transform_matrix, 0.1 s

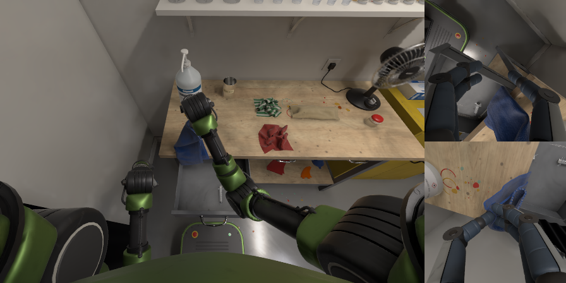R 561 85 1131, 21 7 -98, -93 -29 -22, 0, tips 0 -10 144, 12 3 147, -12 4 147. L 351 280 982, 12 7 -99, 86 50 14, 40, tips 0 29 146, 12 -28 147, -12 -29 146. Base. Head 0 58. Camera 101 1 1697, 53 0 -85, 0 -100 0
right matrix: 0.297 -0.932 0.206 0.561 -0.955 -0.289 0.069 0.085 -0.005 -0.218 -0.976 1.131; gripper: 0.000; thumb: 0.000 -0.010 0.144; index: 0.012 0.003 0.147; middle: -0.012 0.004 0.147
left matrix: -0.502 0.857 0.120 0.351 0.865 0.497 0.066 0.280 -0.003 0.137 -0.991 0.982; gripper: 0.040; thumb: 0.000 0.029 0.146; index: 0.012 -0.028 0.147; middle: -0.012 -0.029 0.146
base: 0.000 0.000 0.000
head: 0.001 1.013

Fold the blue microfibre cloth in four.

right matrix: 0.281 -0.939 0.198 0.584 -0.960 -0.273 0.065 0.074 -0.007 -0.208 -0.978 1.119; thumb: 0.000 0.020 0.125; index: 0.012 -0.024 0.131; middle: -0.012 -0.021 0.131
left matrix: -0.502 0.857 0.120 0.350 0.865 0.497 0.067 0.280 -0.003 0.137 -0.991 0.982
